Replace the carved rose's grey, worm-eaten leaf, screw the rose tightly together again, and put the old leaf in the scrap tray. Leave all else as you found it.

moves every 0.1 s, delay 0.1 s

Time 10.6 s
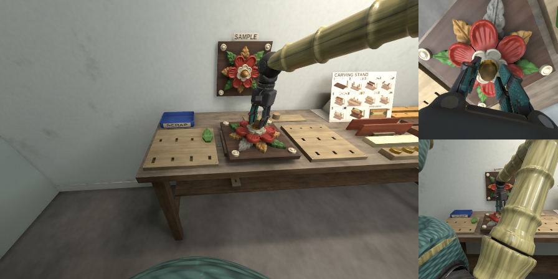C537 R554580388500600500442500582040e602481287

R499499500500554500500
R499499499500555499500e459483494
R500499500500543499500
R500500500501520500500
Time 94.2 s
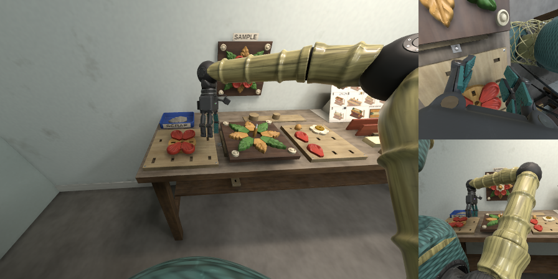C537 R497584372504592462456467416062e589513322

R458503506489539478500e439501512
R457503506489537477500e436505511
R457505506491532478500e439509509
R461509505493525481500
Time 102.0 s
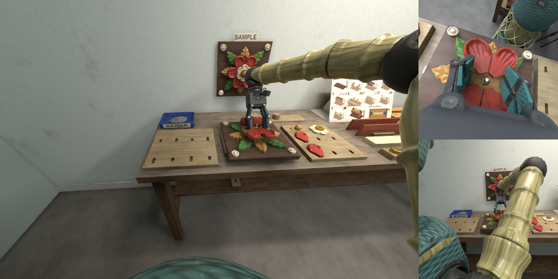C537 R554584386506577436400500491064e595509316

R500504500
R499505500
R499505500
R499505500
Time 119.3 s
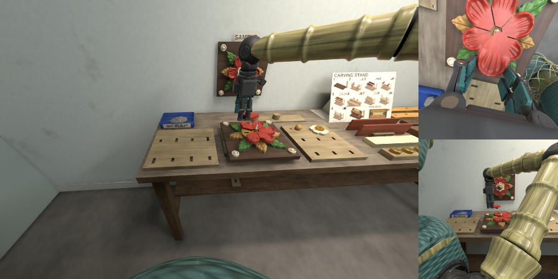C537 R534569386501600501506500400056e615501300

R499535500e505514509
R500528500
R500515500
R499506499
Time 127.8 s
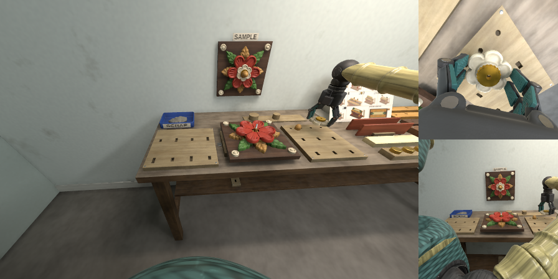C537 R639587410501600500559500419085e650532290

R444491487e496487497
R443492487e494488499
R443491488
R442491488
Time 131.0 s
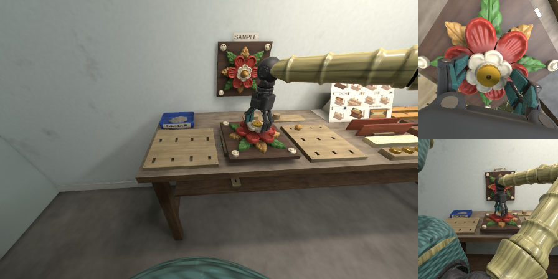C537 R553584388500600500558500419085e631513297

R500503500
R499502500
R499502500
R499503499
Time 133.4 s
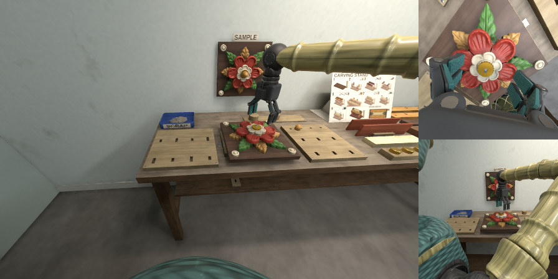C537 R557574389500600500558500419096e631510295

R552514519500497500500e518520498
R556518521500496500500e517521499
R556518522500496500500e515520500
R557518522500496499500e513520501
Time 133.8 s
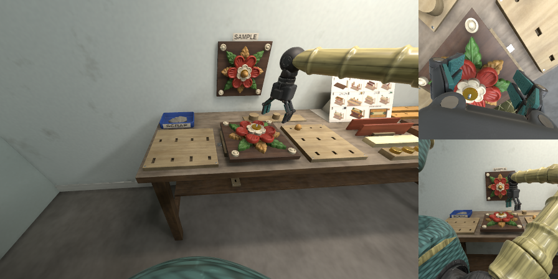C537 R579578398500600500562500421096e638518294

R557518522500496499500e511520502
R557518522500496499500e508519504
R554517520500496499500e506518505
R548515518501497499500
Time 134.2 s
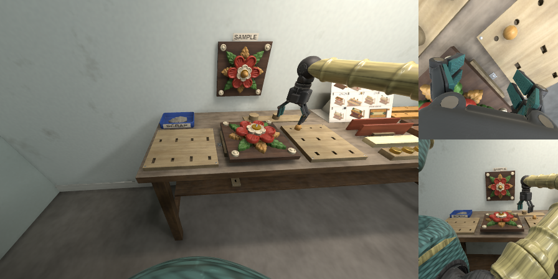C537 R604585408499600499567500425096e643527295

R537512514501498499500
R525507510
R512503505
R503500502
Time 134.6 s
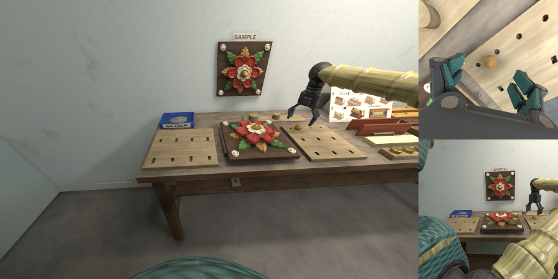C537 R619590415499600499569500428096e644532298

hold
hold
R499512500500499500460
R499523500500499500460e504511502
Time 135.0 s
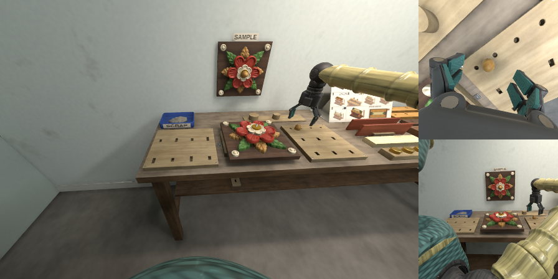C537 R622591416500600500569500428096e644532298

R500526501500500500460e505513501
R500520500501500500471
R499509499
hold
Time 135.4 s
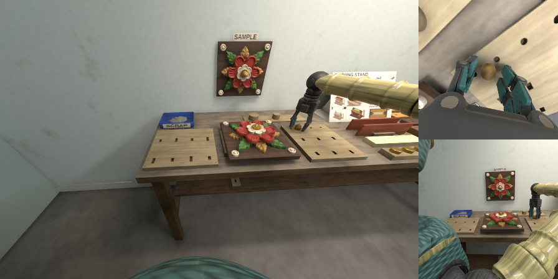C537 R621601416500600500570500428050e645536298

hold
R499500500
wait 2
R500500500500500500467
hold
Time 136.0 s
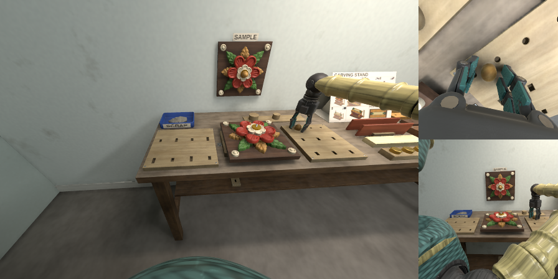C537 R621601416500600500570500428050e646537298

hold
R499499500
hold
hold
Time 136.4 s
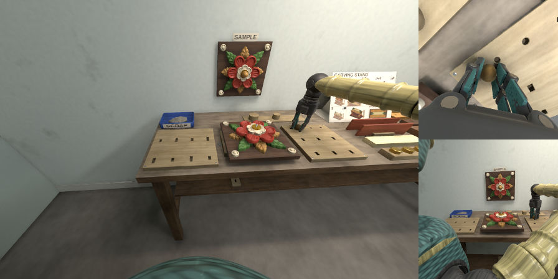C537 R621601416500600500570500428028e646537298

R499496500
R499490500
R499482500
R498475500
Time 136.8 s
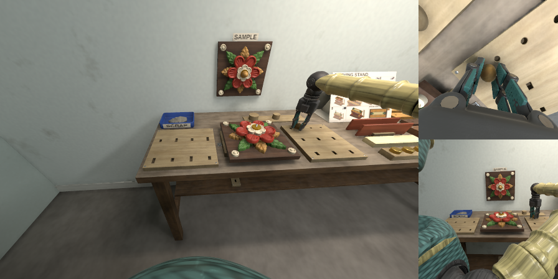C537 R621600416500600500570500428028e645536298

R494473498500498500500
R488475495499495500500e497491498
R479478492499490500500e498492497
R470483489500485500500e499491496
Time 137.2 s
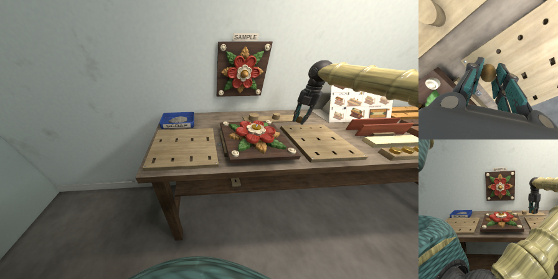C537 R619589415500600500572500431028e644531297

R460486485500478500500e500492495
R454488482500472500500e500493496
R451489482499468500500e498494498
R450490482499465501500e496495501
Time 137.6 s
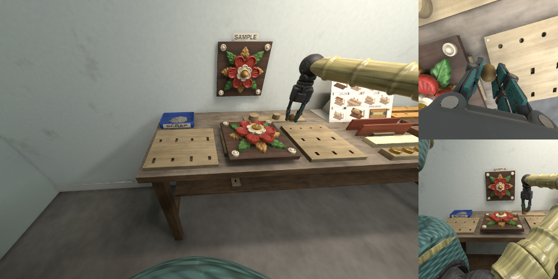C537 R603583408501600501590500457028e644527295

R449490481499464501500e496496502
R450490481499464500500e495497503
R450490481499464500500e493497505
R450490481499466501500e492497506
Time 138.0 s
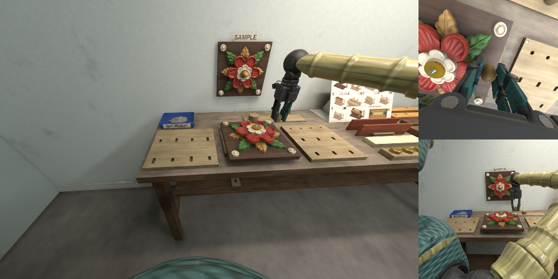C537 R579578398501600501599499515028e642525296

R451491482499469501500e491498508
R454492483499474501500
R462497486499480501500
R473503490500487501500
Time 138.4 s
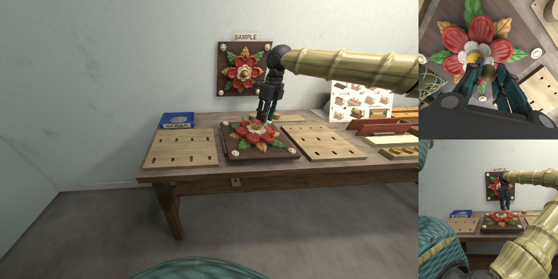C537 R559574390501600500583499555028e638523299

R485505494500494500500
R495503498500498500500
hold
hold
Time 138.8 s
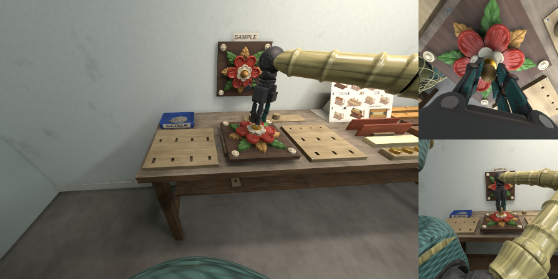C537 R553576388501600500578499562028e635523300

hold
R499502500
R499504500
R499505500
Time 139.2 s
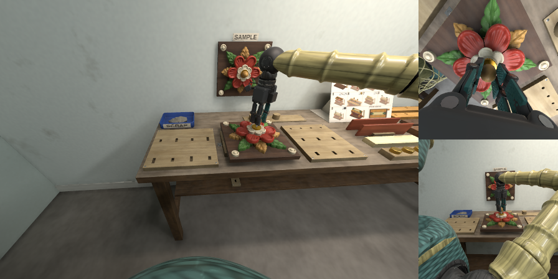C537 R553576388500600500578500562028e636523300

R499504500
R500503500
R500503500
R500503500
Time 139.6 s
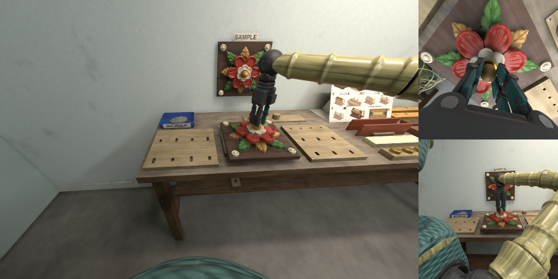C537 R553578388500600500578500562028e636524301

R500503500
R499504500
R499505500
R499504500
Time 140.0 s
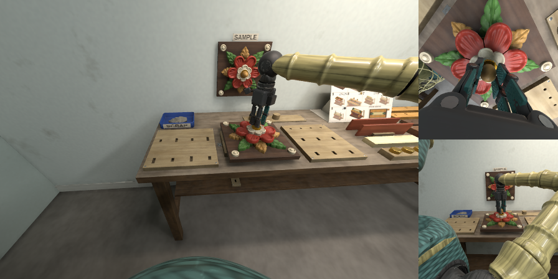C537 R553579388501600500578499562028e636524301

R499502500500500501500
hold
hold
R499502500500503500500
R499501500500510500500
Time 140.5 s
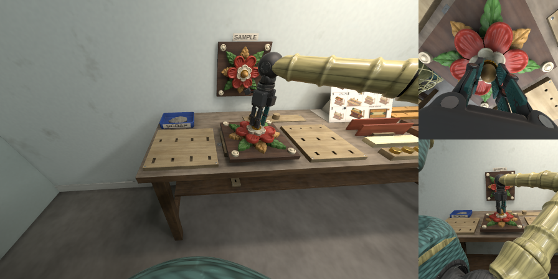C537 R553580388500600500578500562028e636524301

R499501500500528500500
R499501500500545500500e495488496
R499501500500552500500
R499501500500553500500
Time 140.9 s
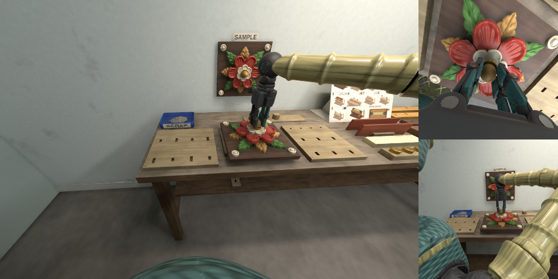C537 R554580388500600500598500518027e635520300

R499501500500553500500e492482495
R499501500500553500500
R499501500500553500500e490481494
R499501500501553500500
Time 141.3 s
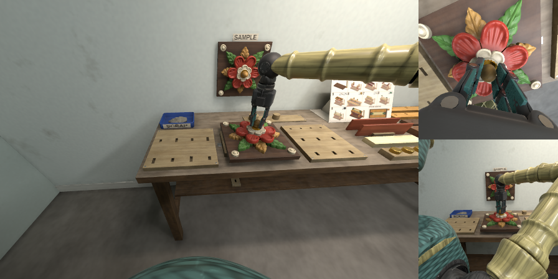C537 R553580388500600500581500442027e631513297

R499501500500553500500e487480494
R498501500500553500500
R498501500500553500500e484479493
R498501500500553499500
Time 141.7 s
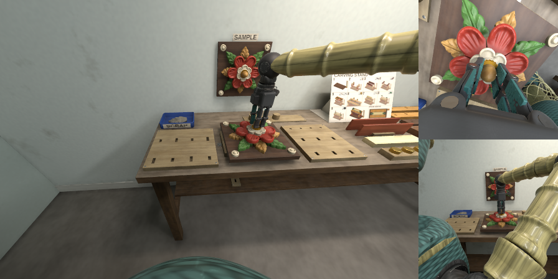C537 R553580388500600500525500403027e625503294

R498501500500553499500e481478493
R498501500500553500500
R498501500500553500500
R498501500500553499500e475477493
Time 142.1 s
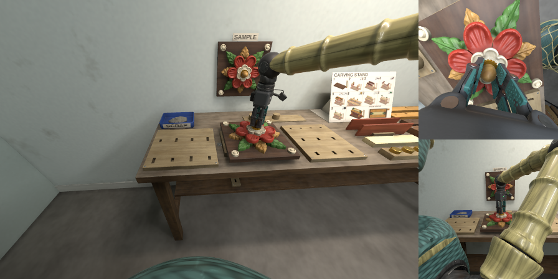C537 R554580388500600500447499415027e617494291

R498501499500552499500
R498501499500552500500
R497501499500553499500e467478494
R497501499500553499500
